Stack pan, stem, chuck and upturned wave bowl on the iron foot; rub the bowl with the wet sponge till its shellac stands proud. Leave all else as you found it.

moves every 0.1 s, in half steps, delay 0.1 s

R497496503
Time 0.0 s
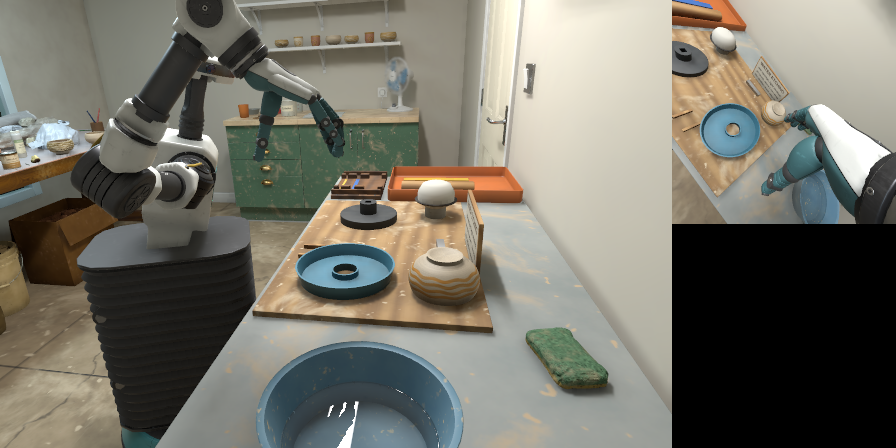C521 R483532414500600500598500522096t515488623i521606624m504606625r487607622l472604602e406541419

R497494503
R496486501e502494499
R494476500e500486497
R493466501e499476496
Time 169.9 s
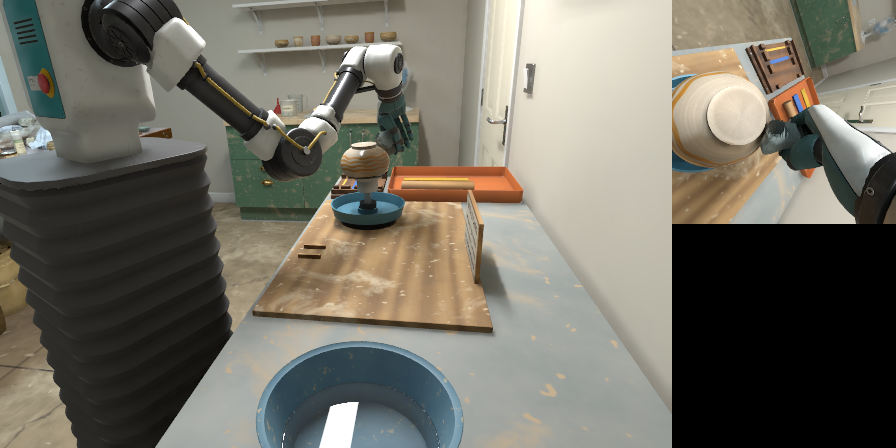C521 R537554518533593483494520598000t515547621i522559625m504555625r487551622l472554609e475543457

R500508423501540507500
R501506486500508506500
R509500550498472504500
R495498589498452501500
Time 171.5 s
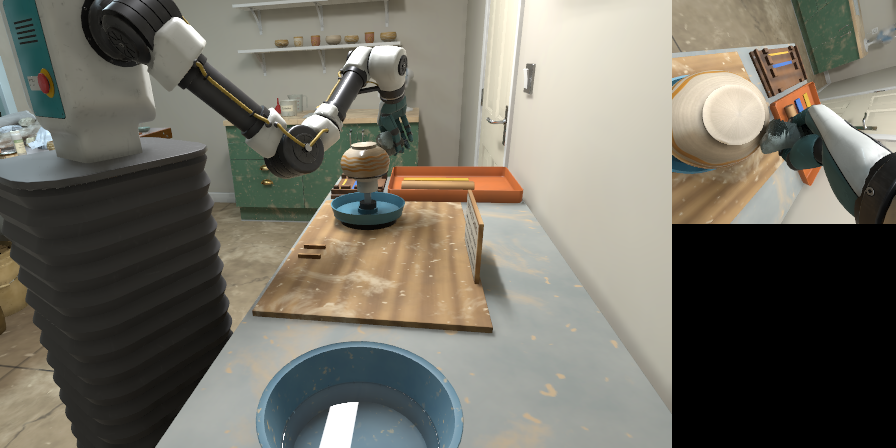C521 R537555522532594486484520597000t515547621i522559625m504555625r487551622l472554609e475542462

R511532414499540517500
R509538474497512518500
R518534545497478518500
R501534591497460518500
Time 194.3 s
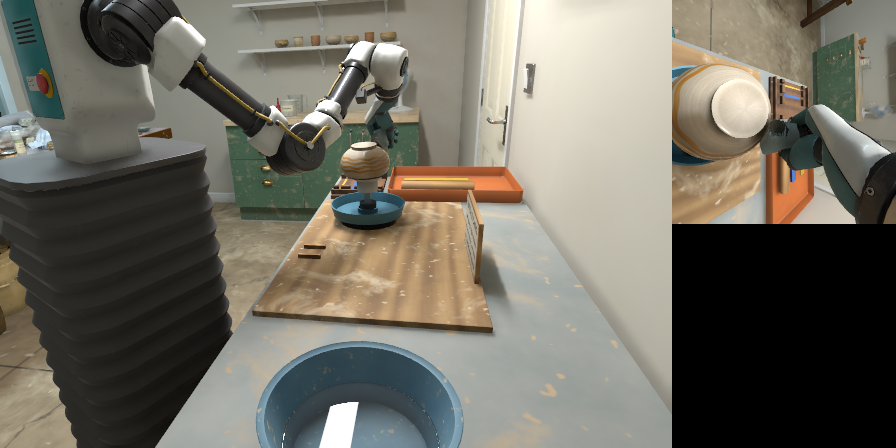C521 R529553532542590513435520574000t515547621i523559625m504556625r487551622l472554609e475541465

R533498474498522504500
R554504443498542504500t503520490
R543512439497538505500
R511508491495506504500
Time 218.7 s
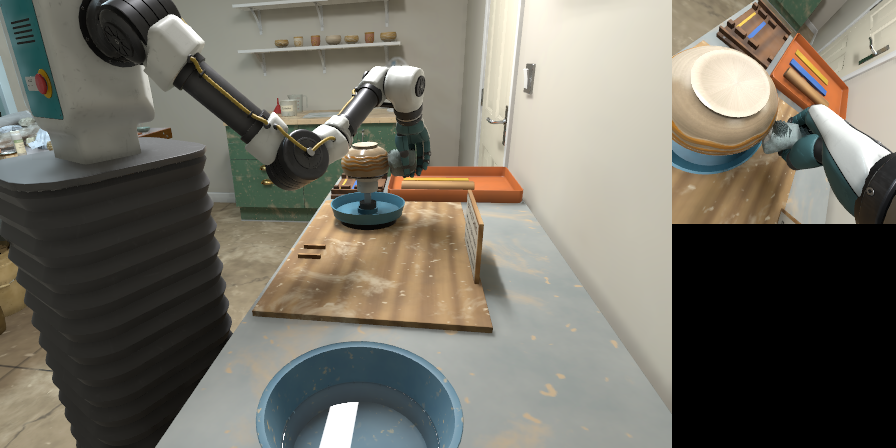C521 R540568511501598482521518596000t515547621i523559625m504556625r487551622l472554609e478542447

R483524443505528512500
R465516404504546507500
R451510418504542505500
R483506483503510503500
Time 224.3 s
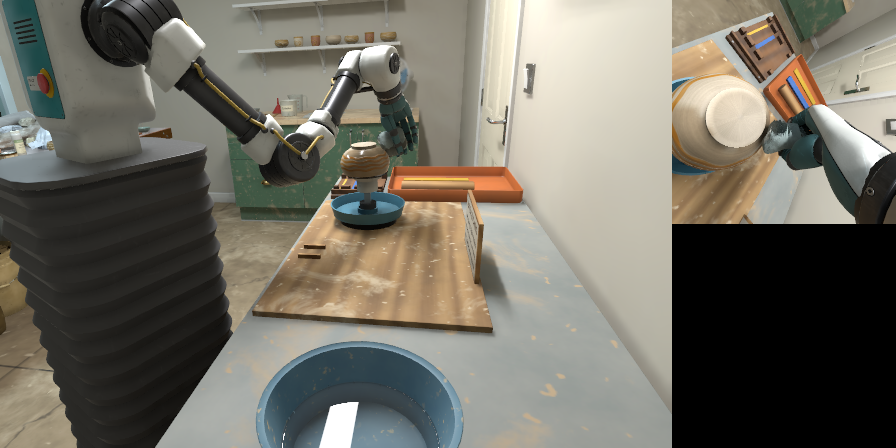C521 R536554518529593480510518598000t515547621i523559625m504556625r487551622l472554609e473545458

R486496422500544500500
R480504430501540504500
R501506486501508507500
R529508543501472510500
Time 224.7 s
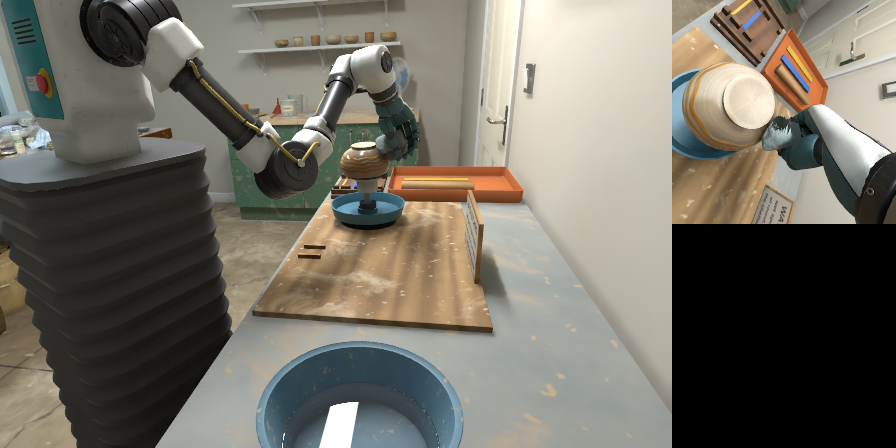C521 R535555504522594474533518592000t515547621i523559625m504556625r487551622l472554609e472547447

R526516583502454514500
R511528580502456517500
R508538519504488520500
R512546443503524521500
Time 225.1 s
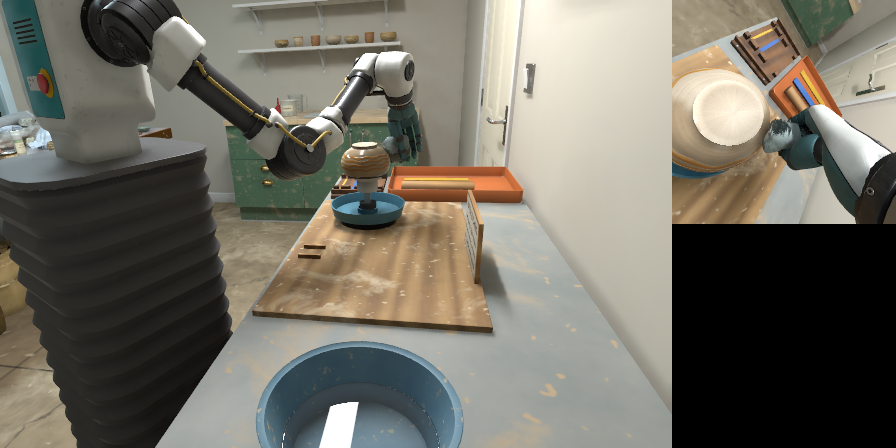C521 R539560519517596480505519598000t515547621i523559625m504556625r487551622l472554609e476542459

R491548400504544520500
R469546408506540519500
R485534476503510516500
R517522551502474514500
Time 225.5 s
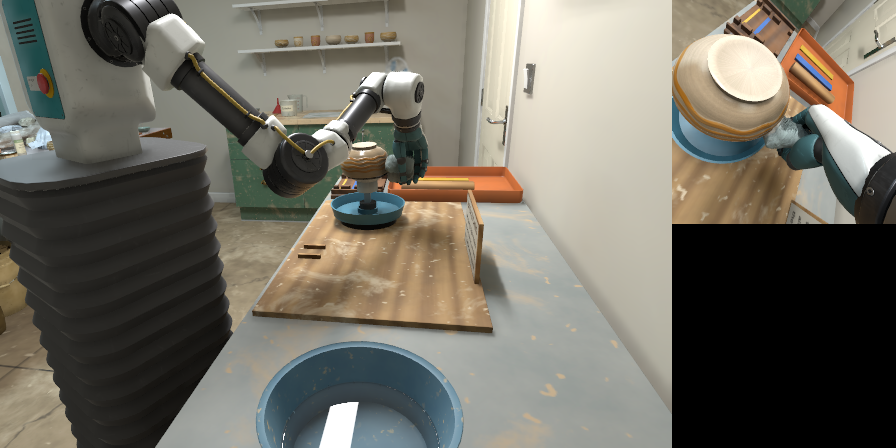C521 R537571501497598481527519594000t515547621i523559625m504556625r487551622l472554609e478543439

R515510600501454510500
R495506602501454507500
R489502533500484503500
R497500453500520500500
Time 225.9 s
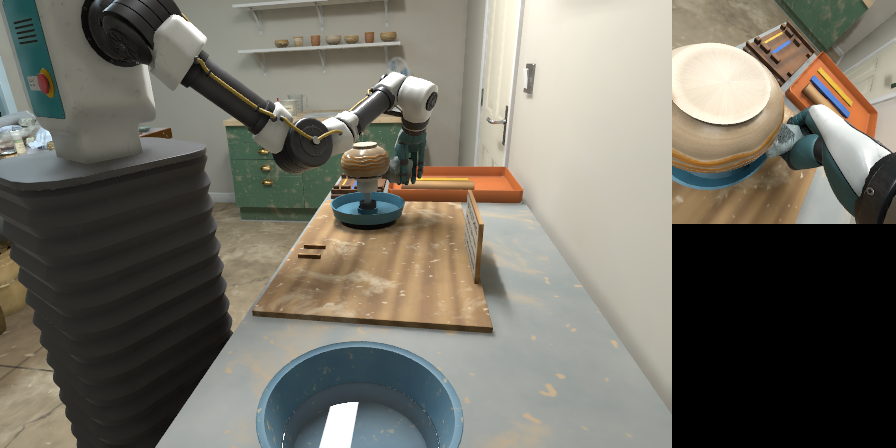C521 R538574518495598480500520598000t515547621i523559625m504556625r487551622l472554609e479538460

R487498405500542497500
R472496408500542497500
R489494475502512499500
R520492551500476497500
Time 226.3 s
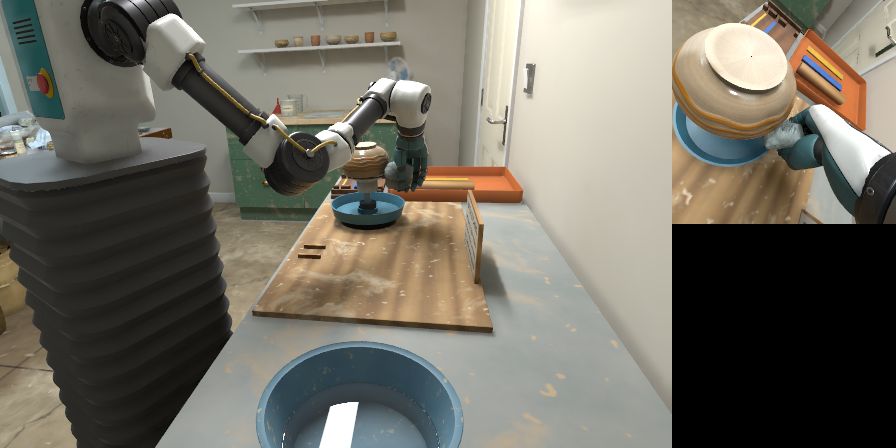C521 R536574502491598482523520595000t515547621i523559625m504556625r487551622l472554609e478543440

R521486601499454496500
R501480602498454494500
R497478534498484491500
R505478451500520487500
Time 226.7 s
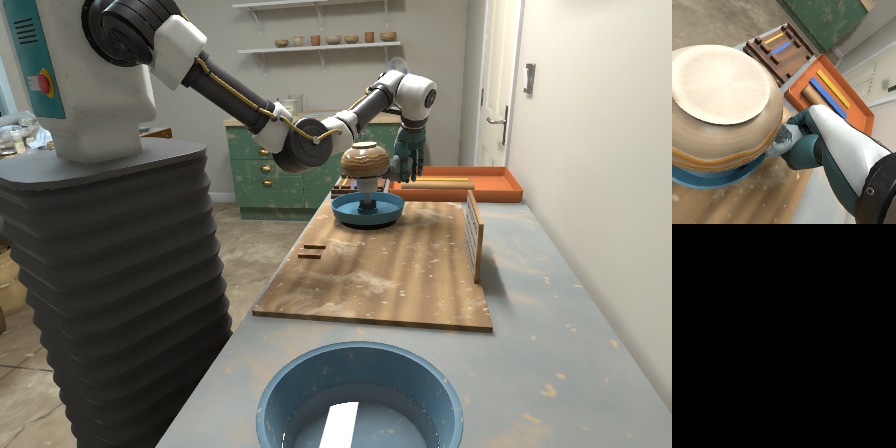C521 R539572519500598480499520598000t515547621i523559625m504556625r487551622l472554609e479538460

R494476400498542486500
R475472406498542486500
R490462479498510486500
R517454559498474486500
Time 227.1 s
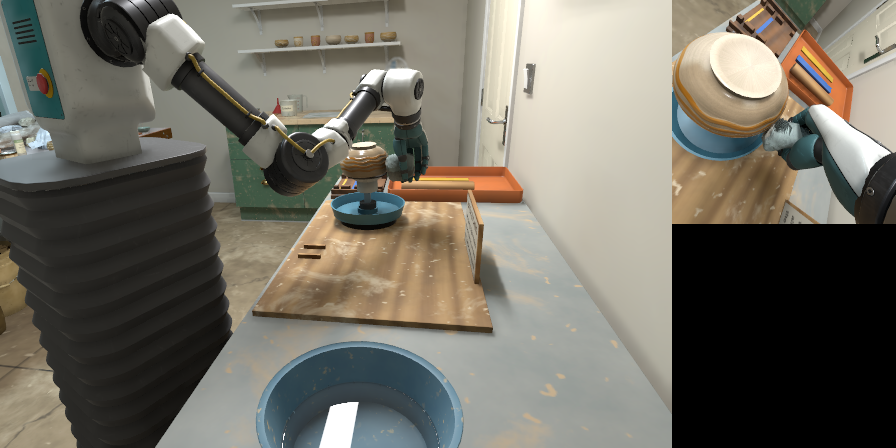C521 R538567502504598479524520595000t515546621i523559625m504556625r487551622l472554609e478543440

R512454603498456486500
R489464601498456486500
R481476564499470490500
R485488523500486494500
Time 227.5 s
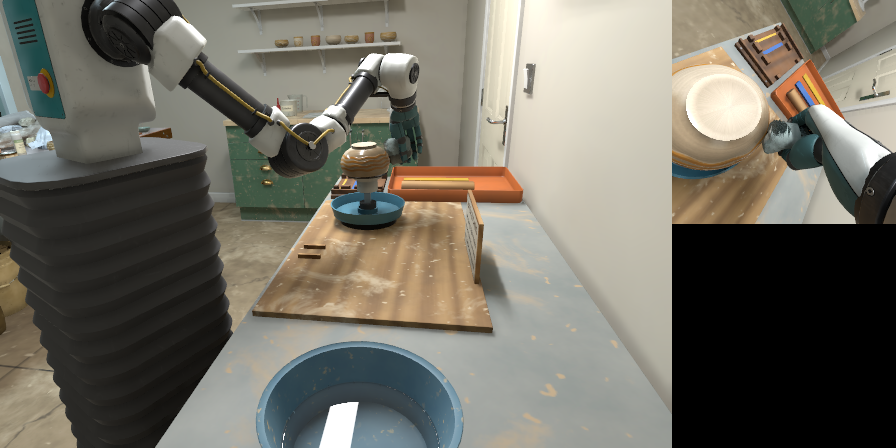C521 R539559522520596481498520598000t515546621i523559625m504556625r487551622l472554609e476540462

R493494501500494497500
R494496500
R497496503
hold
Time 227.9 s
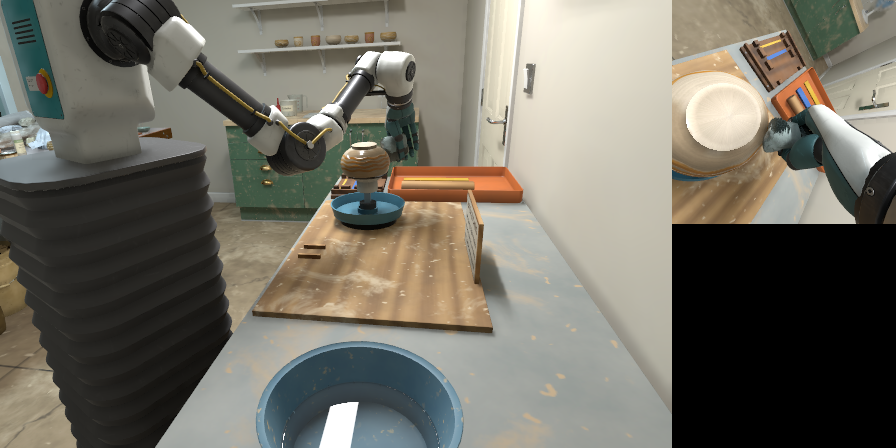C521 R538559521521596482495520598000t515546621i523559625m504556625r487551622l472554609e476540463

hold
hold
hold
hold
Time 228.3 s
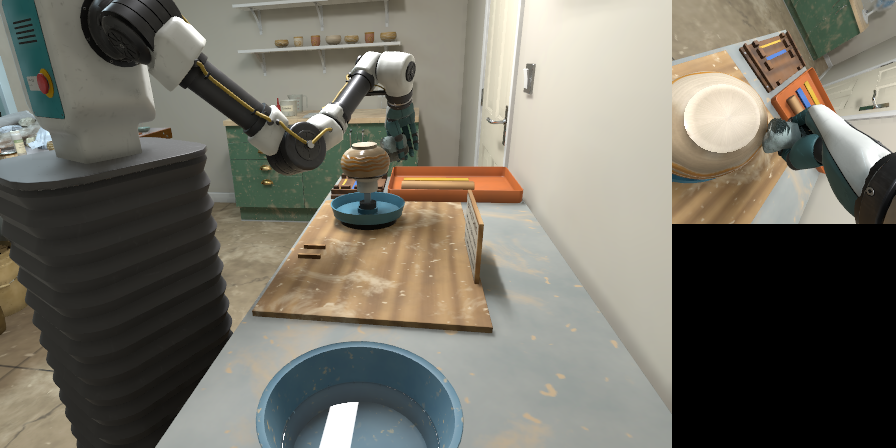C521 R538559522521596482495520598000t515546621i523559625m504556625r487551622l472554609e476540463

R496496498
R495496497
hold
hold
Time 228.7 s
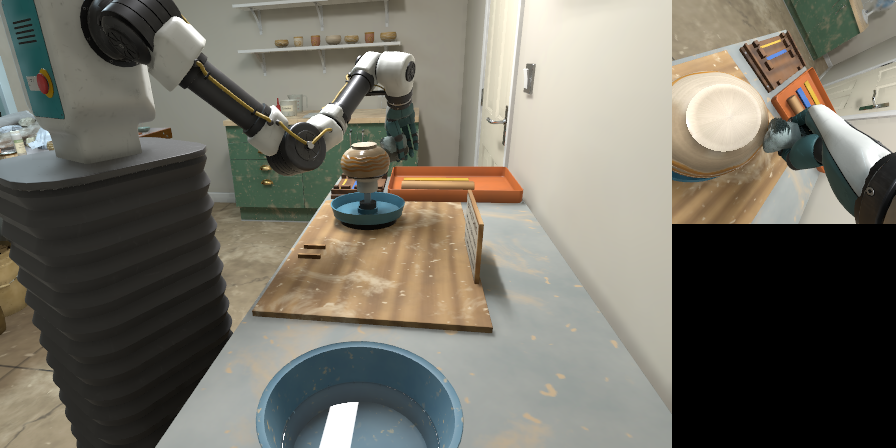C521 R538559522521596482495520598000t515546621i523559625m504556625r487551622l472554609e476540463

hold
R499484462502520493500
R499474425501540486500
R484476411498546486500
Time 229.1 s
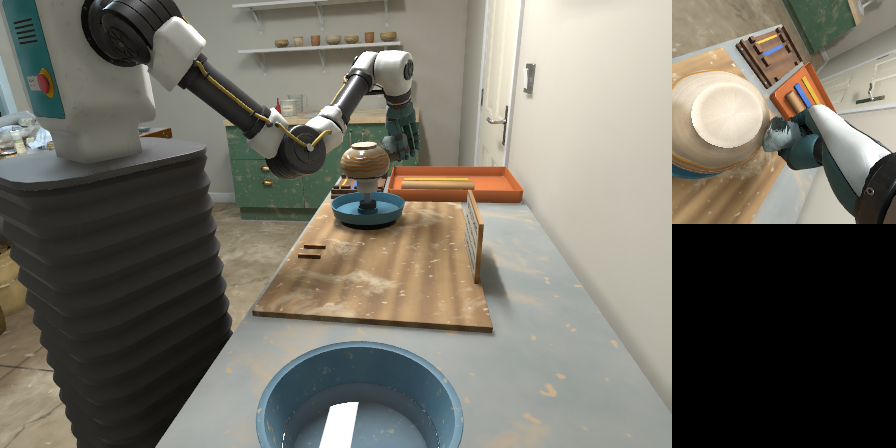C521 R539557517522595480506519598000t515546621i523559625m504556625r487551622l472554609e476542460

R470484431498538489500
R484484490498504491500
R506484550498470494500
R503490584499452496500
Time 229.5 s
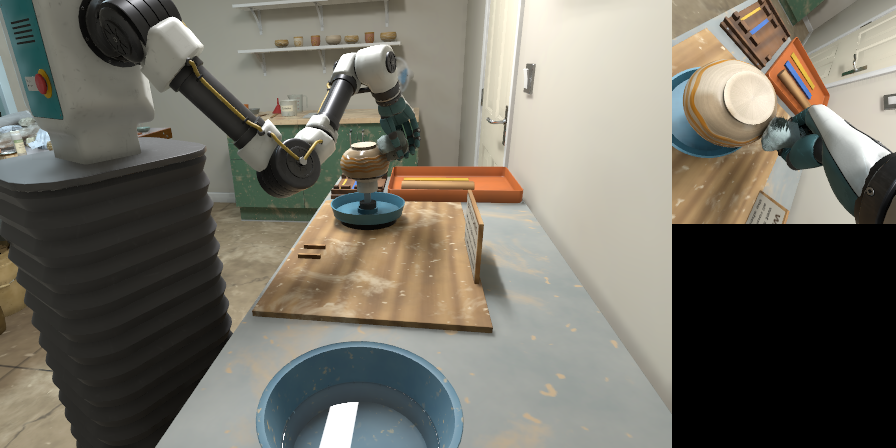C521 R536554508527593476521518596000t515546621i522559625m504556625r487551622l472554609e474546447

R490500574499454498500
R496502517498486501500
R508500457500522503500
R500504421501542504500
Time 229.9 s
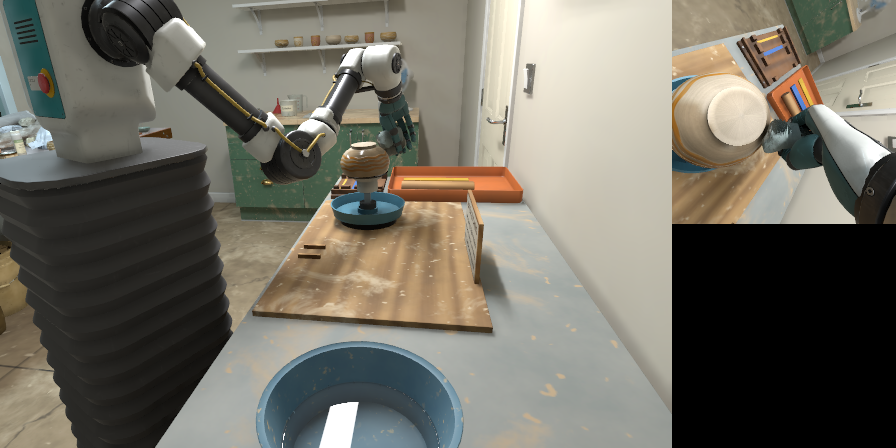C521 R537554517531593481502520598000t515547621i523559625m504556625r487551622l472554609e474544459

R490508427502540506500
R501504486501508507500
R517498551500470506500
R506496587498452501500
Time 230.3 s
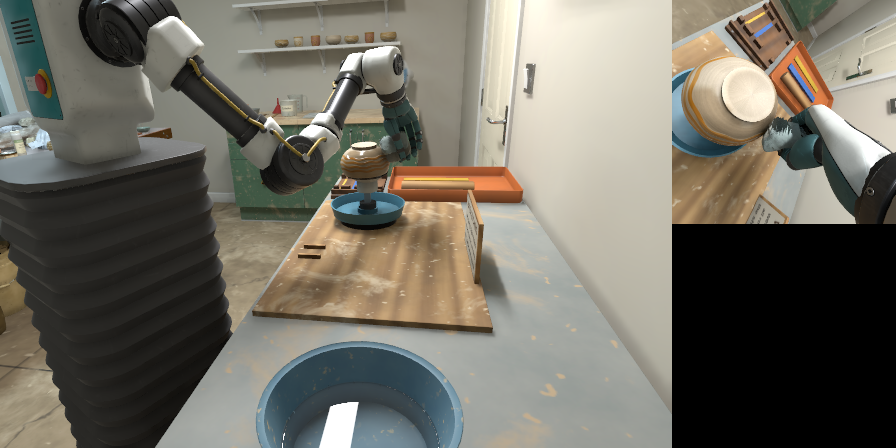C521 R538556510524595479511519597000t515546621i523559625m504556625r487551622l472554609e476543452

R485498581500456497500
R487494519500490494500
R498486452501524492500
R492486417501542492500
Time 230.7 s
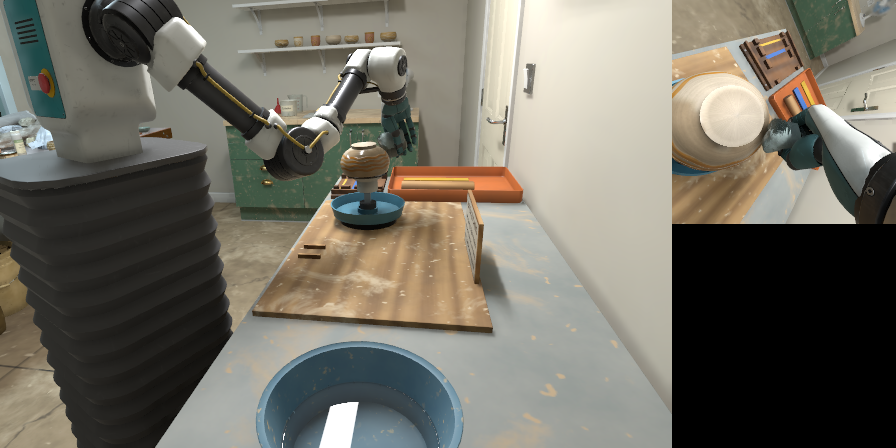C521 R537555519529594481499520598000t515546621i523559625m504556625r487551622l472554609e475542460

R480490428499540493500
R491492487499508496500
R508490549499472498500
R501498581500452503500
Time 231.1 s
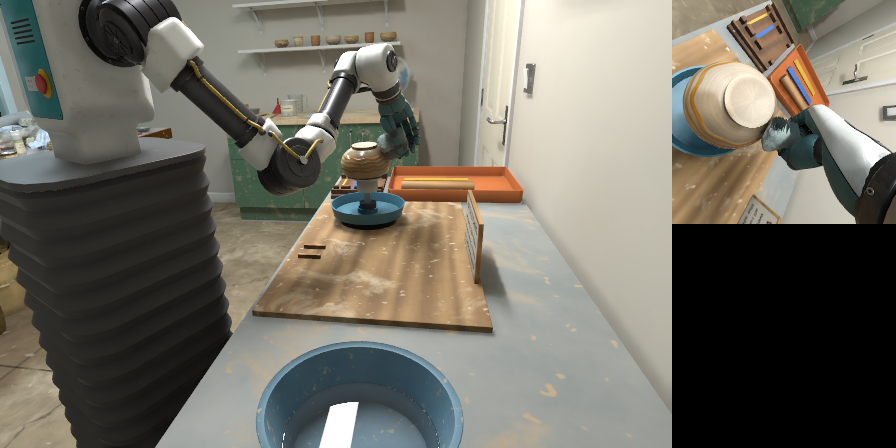C521 R537553509530593478514519597000t515546621i522559625m504556625r487551622l472554609e474546449

R489506573501456504500
R500510516500490506500
R518510453499524508500
R514520415500542513500
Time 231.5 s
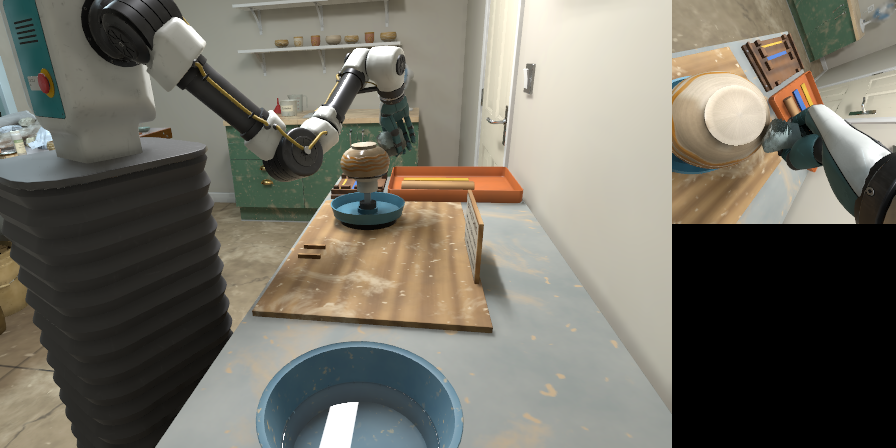C521 R538556517528594481499520598000t515546621i523559625m504556625r487551622l472554609e476543456

R502530414502540517500
R511536472501512520500
R525536542500480521500
R512536587498460520500
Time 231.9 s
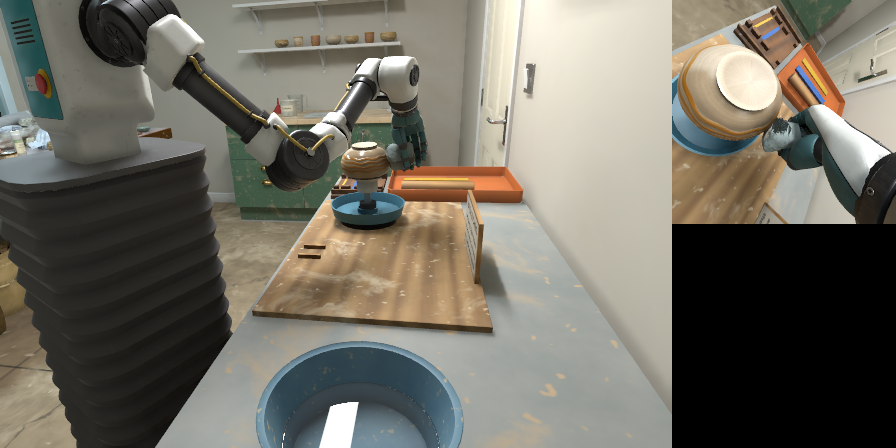C521 R540562507514597479510520598000t515546621i523559625m504556625r487551622l472554609e478542445

R482538599498452520500
R478534551499474517500
R497526471500510513500
R503518411499538508500
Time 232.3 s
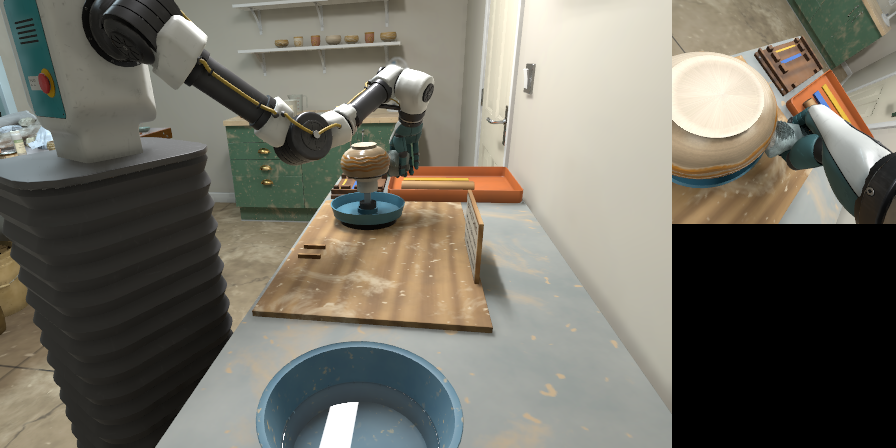C521 R539571522504598480485521597000t515546621i523559625m504556625r487551622l472554609e479536466

R487514395501546507500
R485508449501522504500
R506502529501484502500
R507494591500458500500
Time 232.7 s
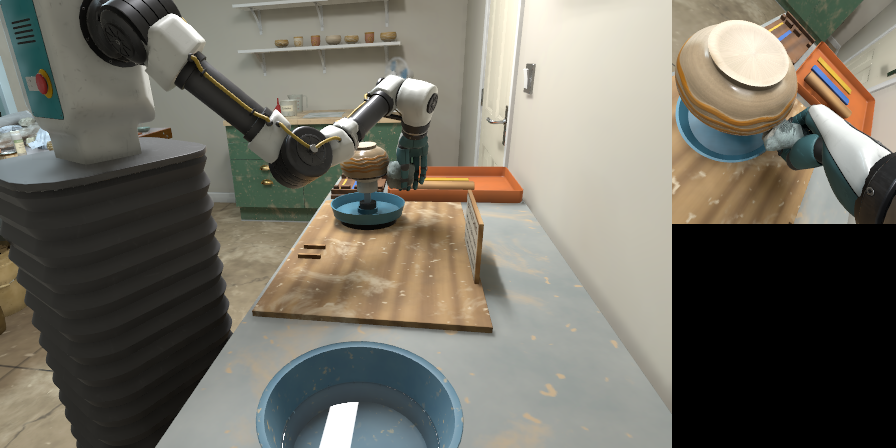C521 R538574506495598480504520598000t515546621i523559625m504556625r487551622l472554609e479541446

R483490607499450498500
R483490557499472498500
R503494476500510497500
R511492414500538494500
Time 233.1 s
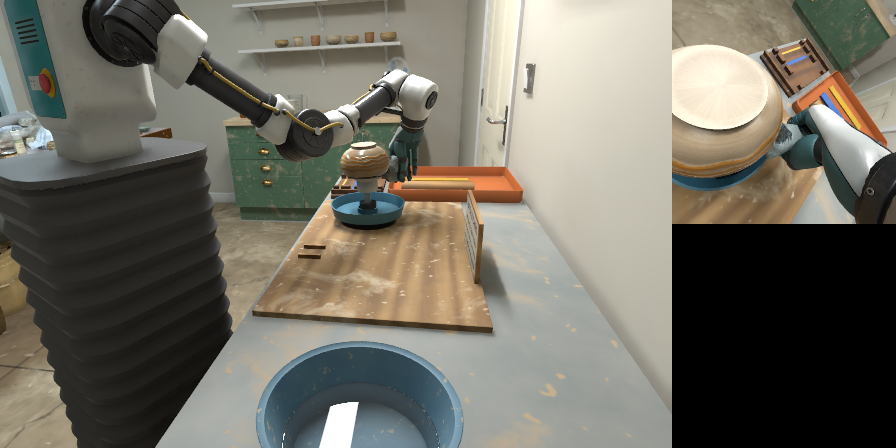C521 R539574520500598479485521597000t515546621i523559625m504556625r487551622l472554609e480536464

R497488395502546493500
R494482453501522492500
R511480535499484490500
R508472598501458489500
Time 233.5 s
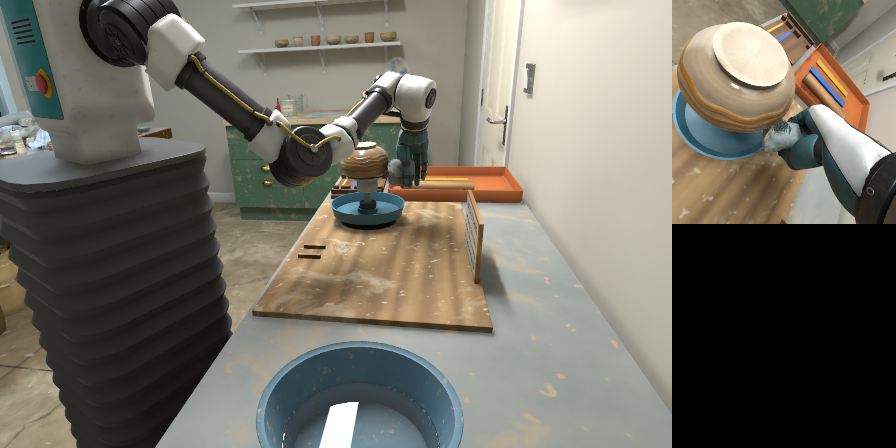C521 R541571509503598480500520598000t515546621i523559625m504556625r487551622l472554609e480540452

R481464613501450486500
R481460561500472484500
R503460473501512486500
R511462414503536485500
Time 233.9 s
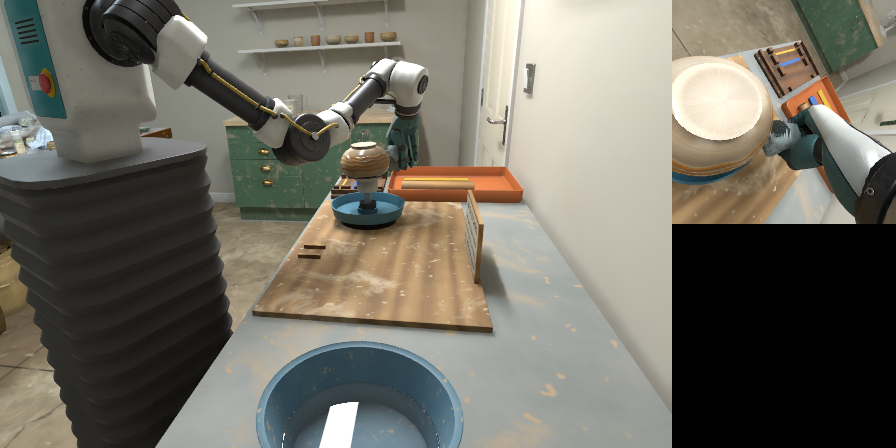C521 R539565524515597481483521596000t515546621i523559625m504556625r487551622l472554609e478537466

R495466405503540482500
R484476432501532486500
R482488470500518494500
R489494496
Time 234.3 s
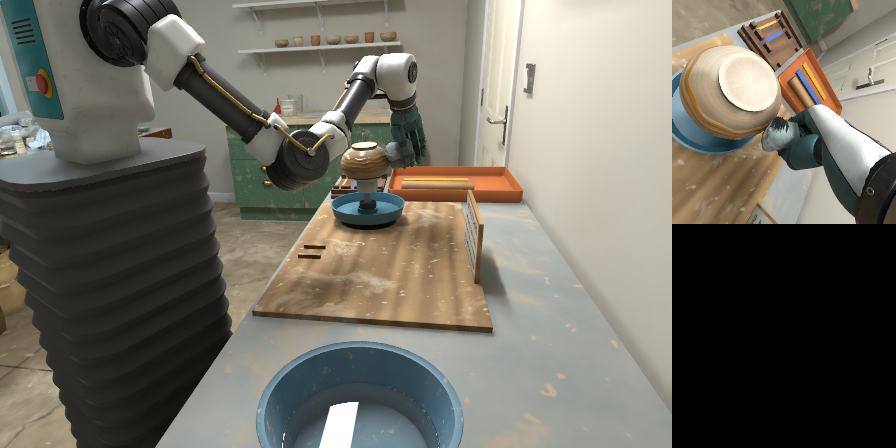C521 R539559506520596479509520598000t516546621i522559625m504556625r487551622l472554609e478542446

R494498502498502501500
R497498500
hold
hold
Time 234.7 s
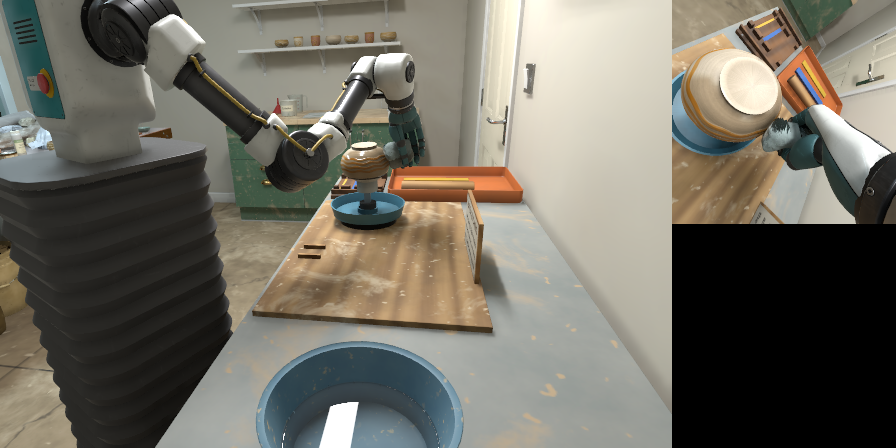C521 R539560506519596478511520597000t515546621i522559625m504556625r487551622l472554609e478543445

hold
R497494505500498497500
R499480535499486493500
R498468568501472489500
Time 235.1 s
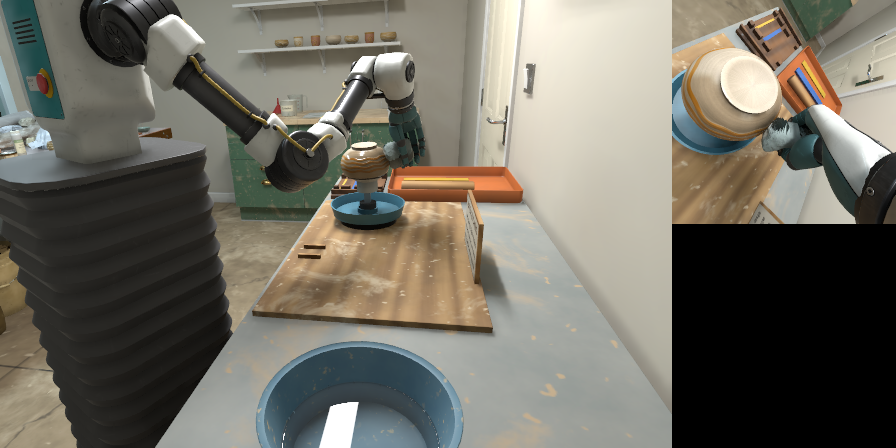C521 R539558508522595479508520598000t515546621i522559625m504556625r487551622l472554609e477543448

R482472584502460487500
R469484574501458489500
R480486520501486489500
R500486457501522492500
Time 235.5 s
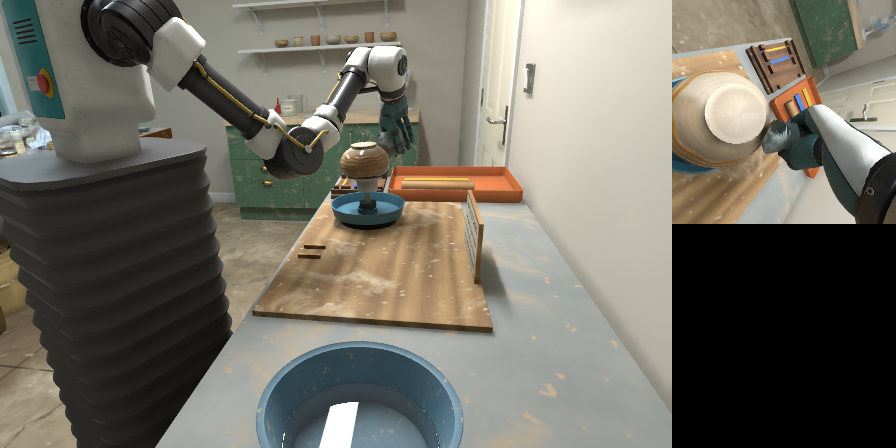C521 R536554522533593485488520597000t515546621i523559625m504556625r487551622l472554609e474543461

R502492422500540494500
R493498430502538499500
R498498489501506502500
R508496549498470504500
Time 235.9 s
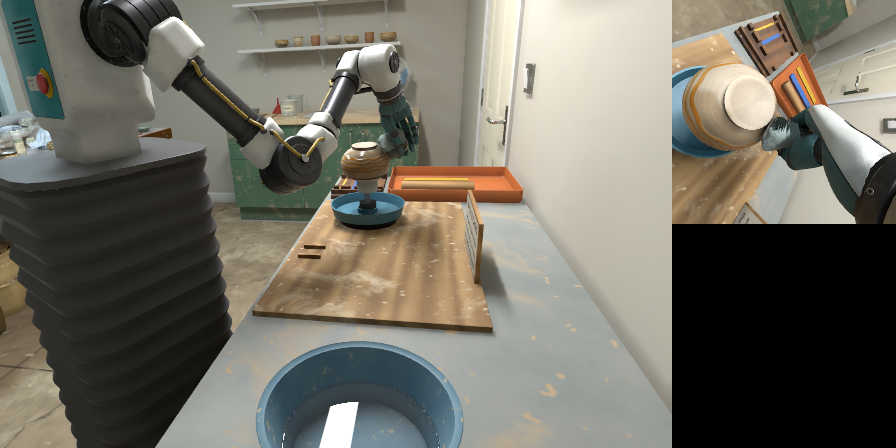C521 R536554509531593479510519598000t516546621i522559625m504556625r487551622l472554609e474545449

R498502584497452505500
R484508577500454506500
R496508520500488506500
R516502454500524503500
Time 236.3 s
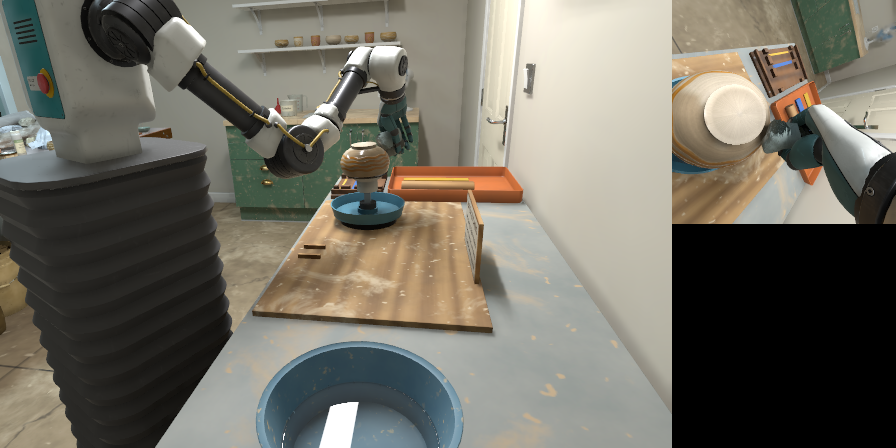C521 R536555524532594487481520596000t515546621i523559625m504556625r487551622l472554609e475542462

R512500416500542500500
R496498422500540497500
R493490485500506494500
R495482552500470494500
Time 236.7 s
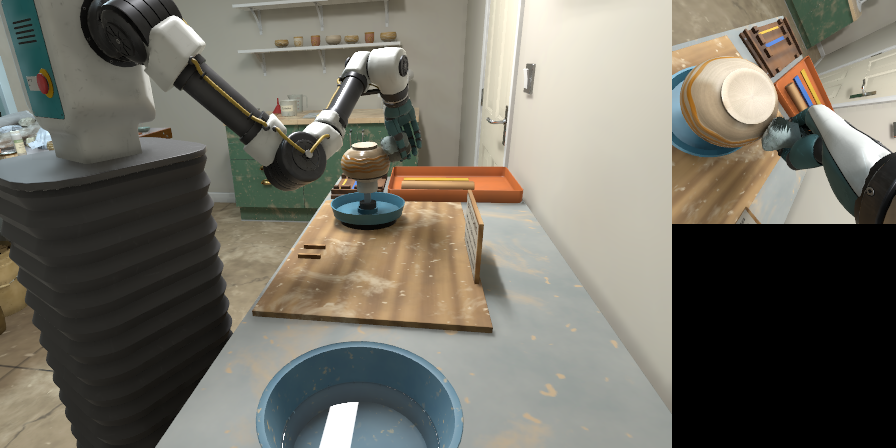C521 R538556510529594481503519598000t516546621i522559625m504556625r487551622l472554609e476544450

R481484585500452494500
R469492574502456493500
R486496517500488494500
R510494457500524497500
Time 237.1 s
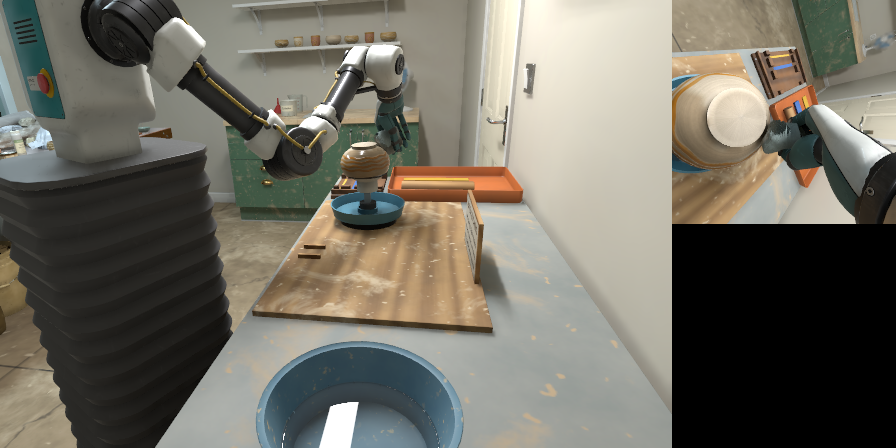C521 R535554524537592489480520596000t515546621i523559625m504556625r487551622l472554609e474543461

R515498422500542500500
R503504426500540503500
R507506486498508507500
R513506552499472511500
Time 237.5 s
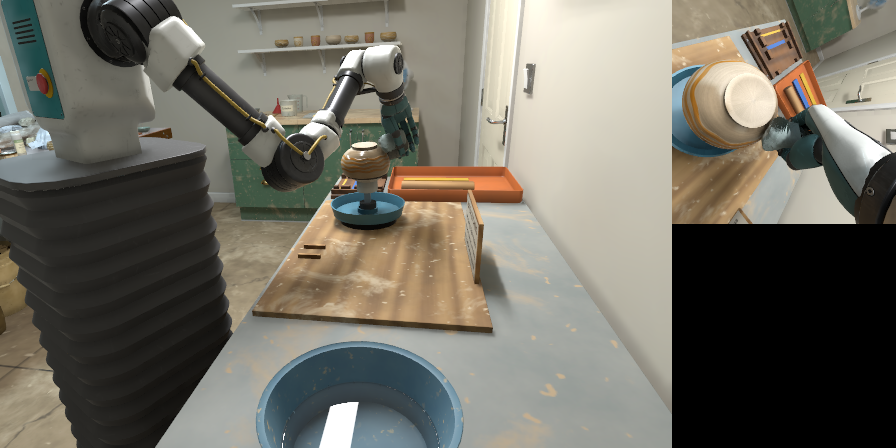C521 R538555511531593481500520598000t516546621i522559625m504556625r487551622l472554609e476544451

R497516589497454515500
R484528582496456517500
R503540521496488520500
R531546450496524520500
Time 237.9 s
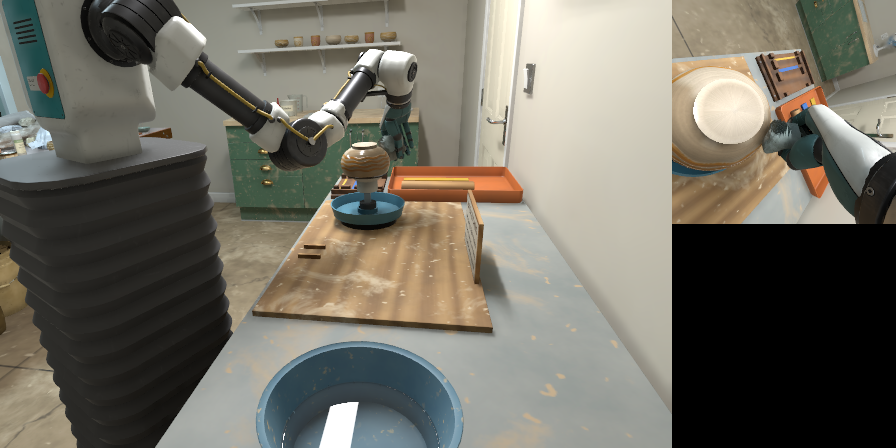C521 R538561526523596485474520594000t515546621i523559625m504556625r487551622l472554609e477538466

R525548403496542520500
R500546402498540520500
R494532471497510515500
R500518550499478511500
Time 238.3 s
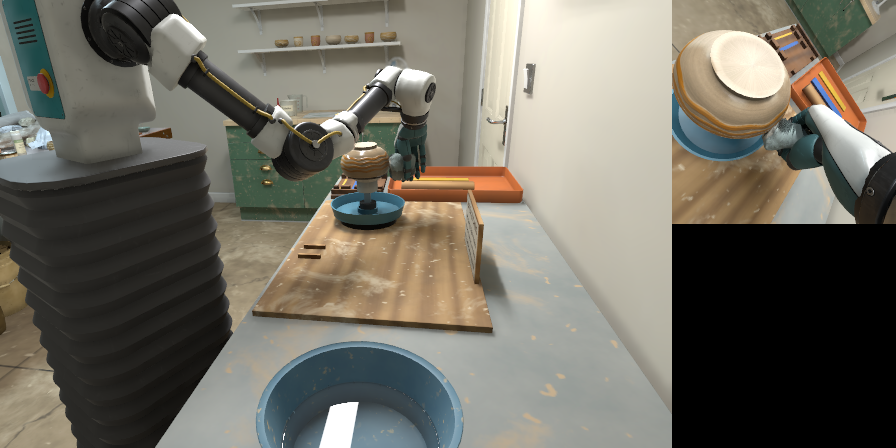C521 R540571509506598480494521598000t515546621i523559625m504556625r487551622l472554609e480540452

R486508594499458508500
R460504595497452505500
R474500541497476503500
R507500468500514500500
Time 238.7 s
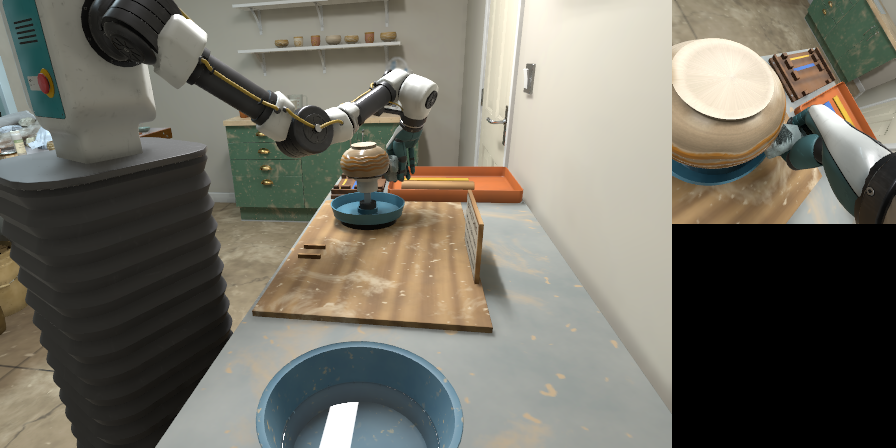C521 R536574526505598480466521592000t515546621i523559625m504556625r487551622l472554609e480533470

R520500412502540499500
R505498401502546499500
R499494459502518499500
R504494541500480497500
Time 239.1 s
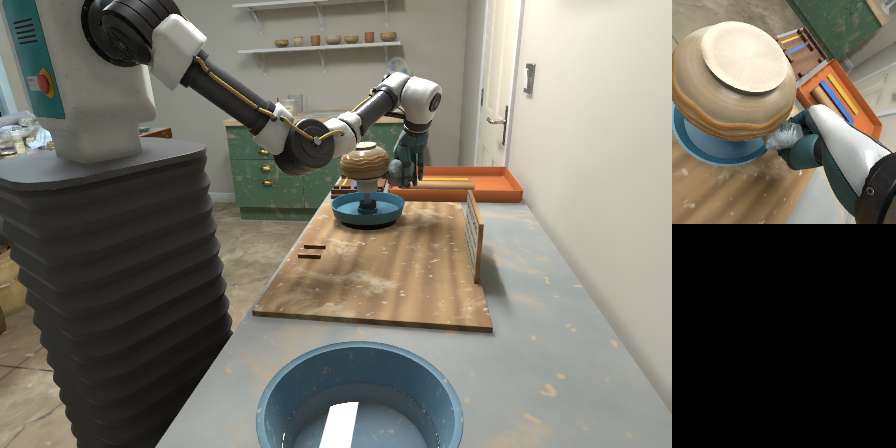C521 R539574510500598479490521597000t515546621i523559625m504556625r487551622l472554609e480538455

R491486597500456497500
R466478605500450494500
R479476547502476490500
R515480469502514487500
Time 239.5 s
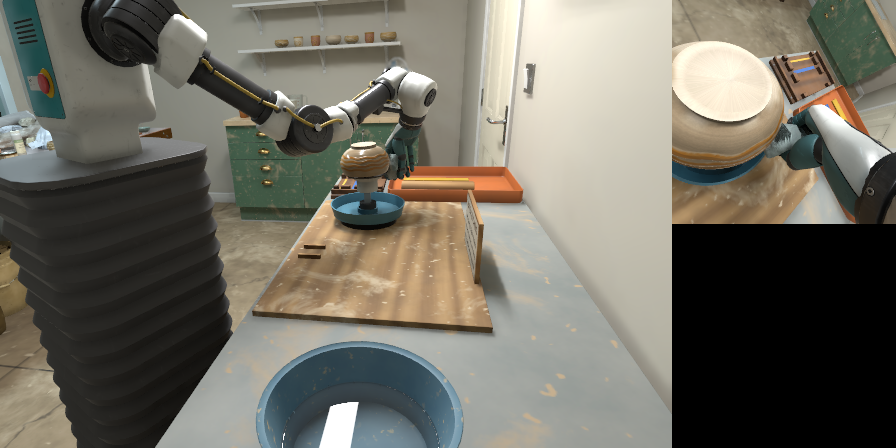C521 R537572527508598481464520591000t515546621i523559625m504556625r487551622l472554609e480533471

R530480409504540486500
R515474395504546486500
R499466459504518486500
R496456548504480486500
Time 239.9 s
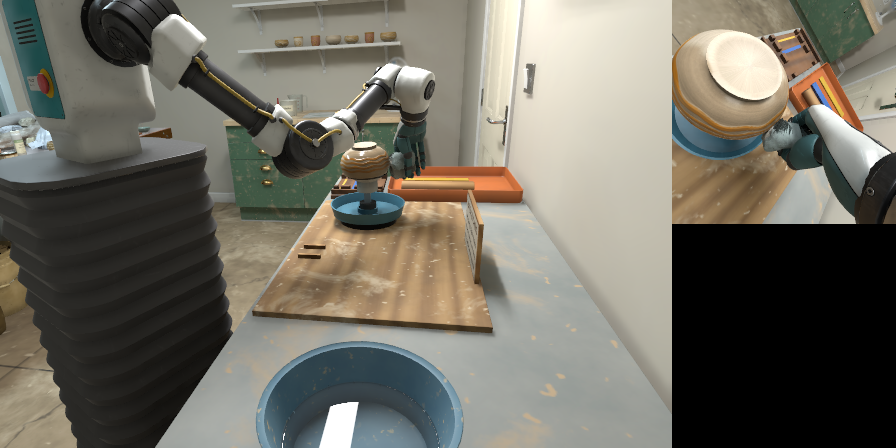C521 R541567510515597481489520597000t515546621i523559625m504556625r487551622l472554609e480540452

R482452599504458486500
R459458596503456485500
R457474558502468487500
R473486523503482495500
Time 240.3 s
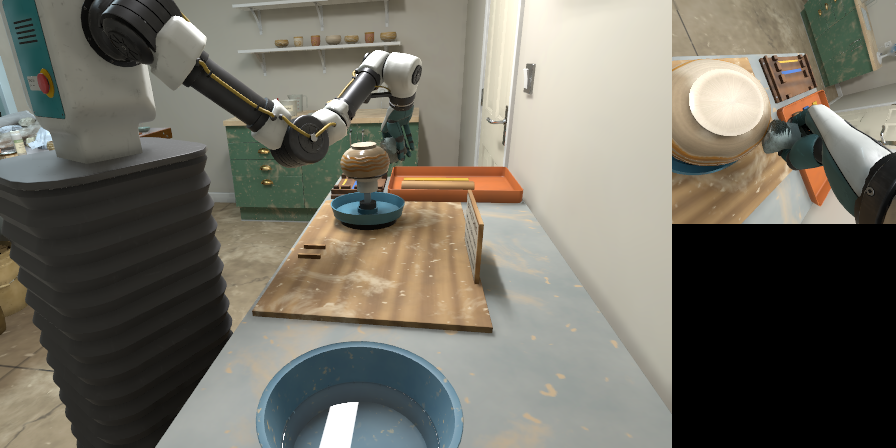C521 R537559528527596489466520592000t515546621i523559625m504556625r487551622l472554609e477537466

R490494501502492499500
R496496498
hold
hold
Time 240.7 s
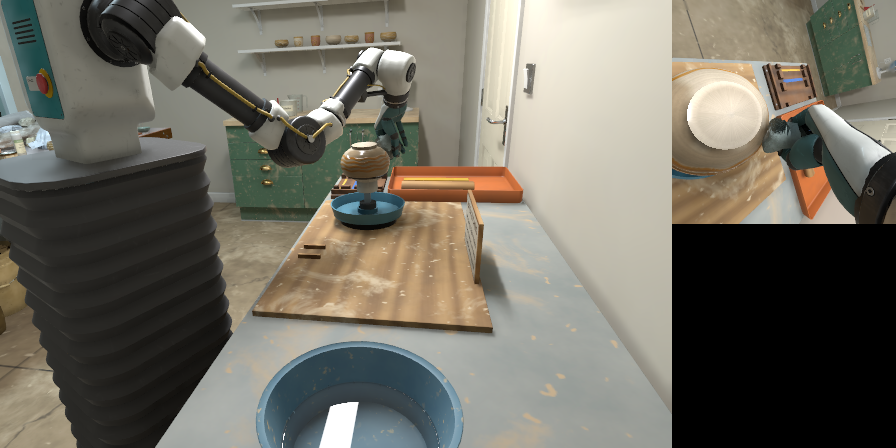C521 R535559529529595491462520590000t515546621i523559625m504556625r487551622l472554609e476538469

hold
hold
R496496498
R497498500
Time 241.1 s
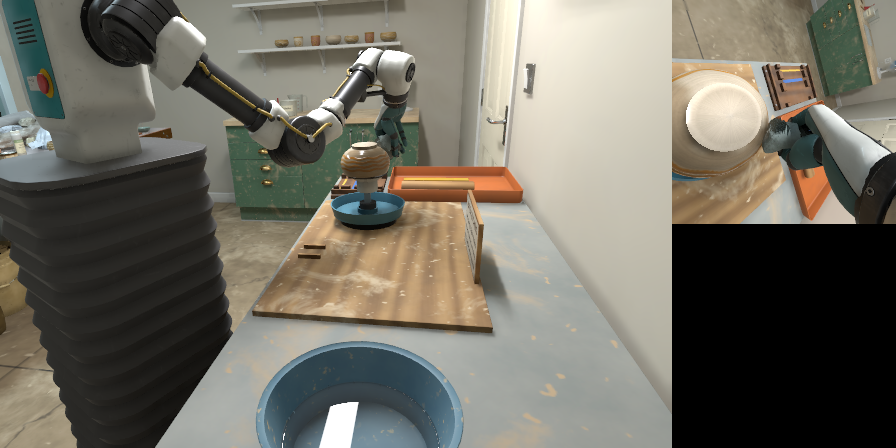C521 R535559529529595491462520590000t515546621i523559625m504556625r487551622l472554609e476538469

hold
R496496501
hold
hold
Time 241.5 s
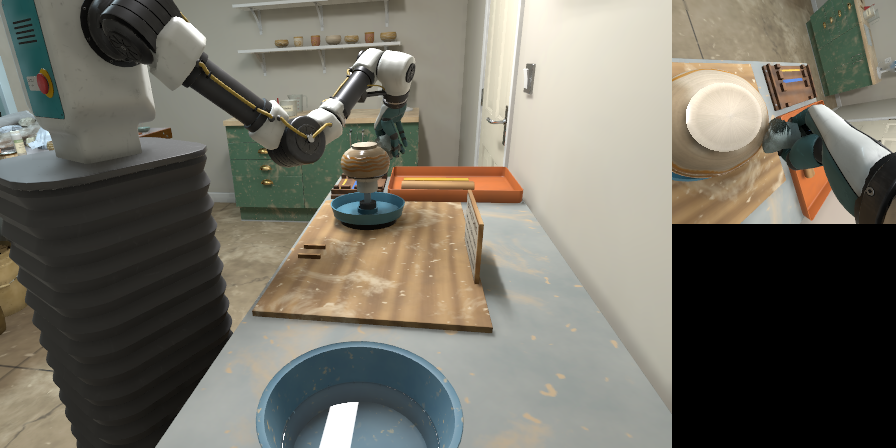C521 R535559530529595491462520590000t515546621i523559625m504556625r487551622l472554609e476538469

R512486456502530496500
R522476412502560490500
R511478399502562487500
R492484423502542487500
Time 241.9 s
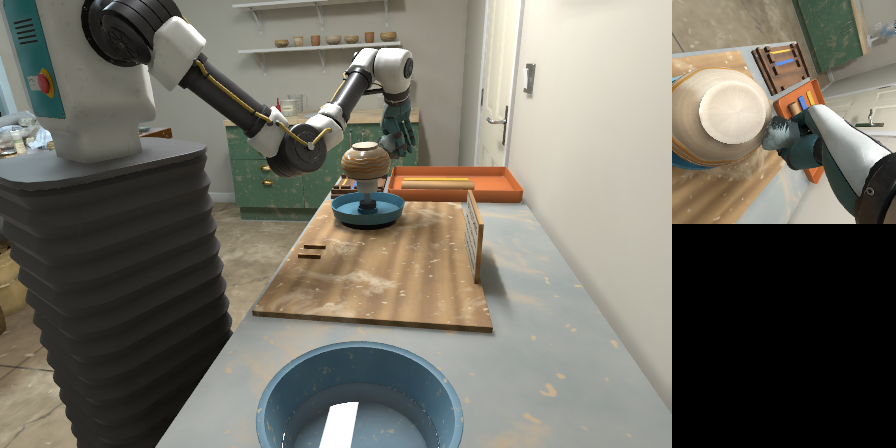C521 R538556518530594484488520597000t516546621i522559625m504556625r487551622l472554609e476541460

R488484489502502490500
R492482552499466493500
R480490581499450496500
R470498573500452497500t503521489
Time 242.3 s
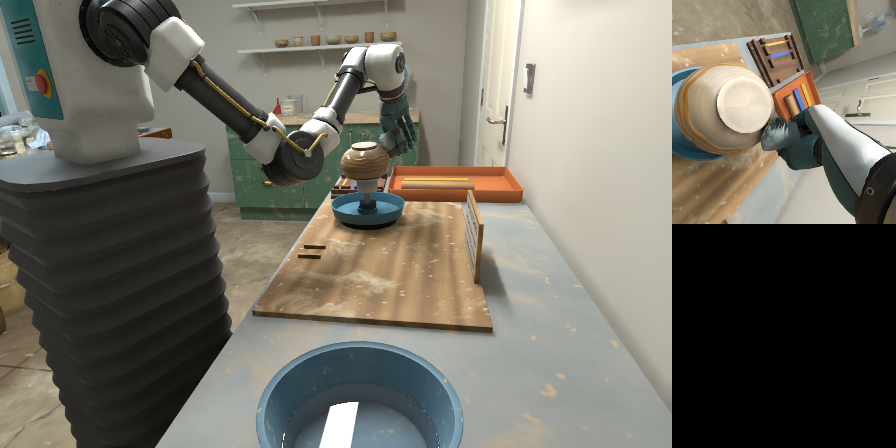C521 R536553521537592489481520596000t516546621i522559625m504556625r487551622l472554609e475543459

R489502518501486502500
R517500462500522503500
R523504425498542504500
R511508427500538506500
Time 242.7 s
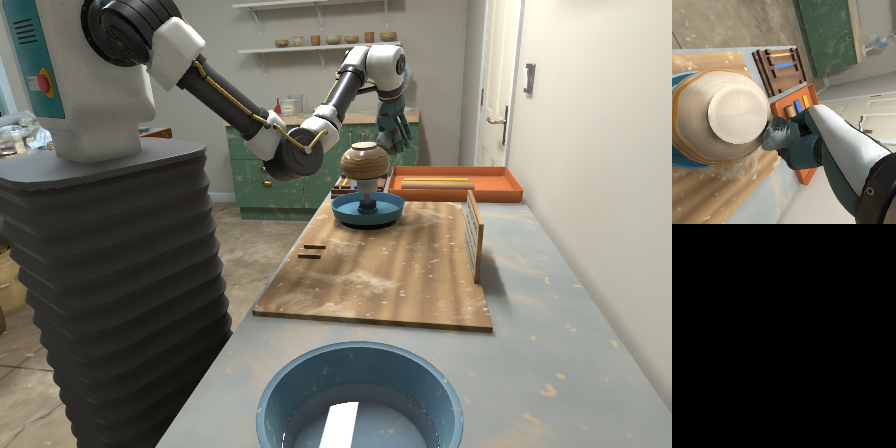C521 R537554520536592487483520597000t516546621i522559625m504556625r487551622l472554609e475543459

R507504486500506506500
R503498553498470504500
R481496585498452501500
R462498575500454497500
